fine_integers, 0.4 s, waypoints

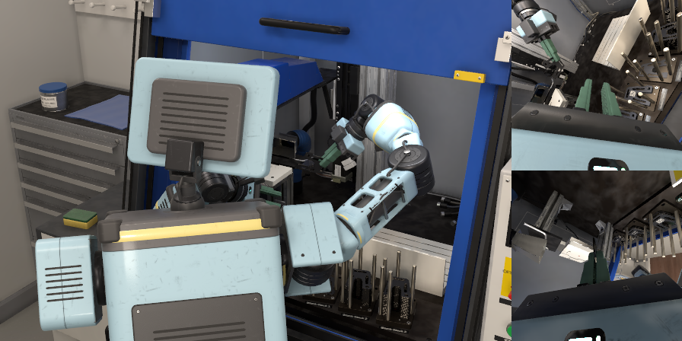R 574 -400 268, 23 62 -75, -95 -4 -32, 2. L 391 -231 255, 38 -79 -47, -60 18 -78, 19. Base. Camera -1259 38 1083, 91 -12 -41, -14 -99 -2
57403,-40043,26764,-18599,15889,3168,224,39062,-23051,25460,12016,-23978,16069,1930,0,0,0

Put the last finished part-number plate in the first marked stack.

53503,-29321,25853,-20249,9726,3760,25,43400,-19971,29145,12691,-22765,13519,1930,7,-2,0
